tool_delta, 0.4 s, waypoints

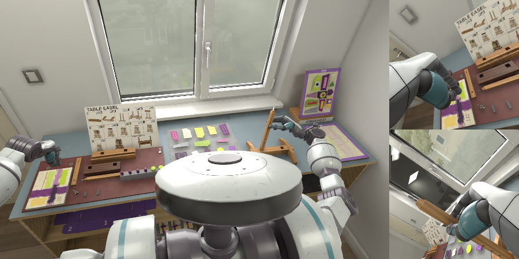R 453 859 1014, -99 1 -16, -16 -3 99, 13, tips 24 41 153, 29 75 154, 6 75 154. L -617 834 688, 0 100 0, 36 0 -93, 0, tips 18 -57 148, 33 -60 153, 4 -64 155. Base. Camera 1112, 1 67 75, 100 -2 0

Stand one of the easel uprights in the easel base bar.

R490499500500499501487t501526490i500483494m501491496 L502500500500500501501t502497499i500503499m501504499 B500500500
